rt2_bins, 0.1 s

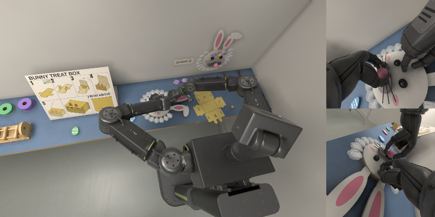R 480 79 23, 0 4 -100, 6 100 4, 0, tips 28 66 79, 24 92 102, 5 34 54, -9 31 49, -19 31 46. L 472 182 58, -2 -1 -100, -95 -30 2, 32, tips 13 -17 104, 20 -62 105, 6 -62 105, -8 -34 56, -18 -33 50. Base. Camera 20 296 1019, 39 -14 -91, -20 -98 7

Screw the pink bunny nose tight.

0 128 128 128 128 128 128 255 128 128 128 128 128 128 128 128 128 128 128 128 128 128 128 128 128 128 128 127 129 155 128 128 128 128 128 128 128 128 128 128 128 128 128 128 128 128 128 128
